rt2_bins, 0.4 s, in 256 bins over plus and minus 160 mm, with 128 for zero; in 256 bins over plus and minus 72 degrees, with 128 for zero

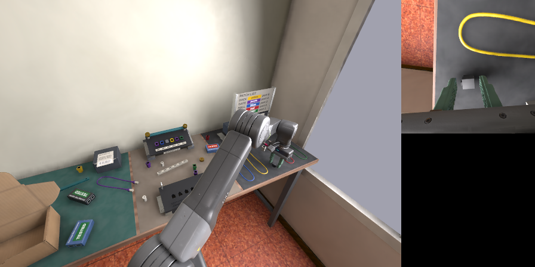R 326 -665 26, 0 0 -100, 97 22 0, 37. Base. Camera -88 -39 665, 75 -33 -57, -40 -92 0

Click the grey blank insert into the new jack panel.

0 128 128 128 128 128 128 253 128 128 128
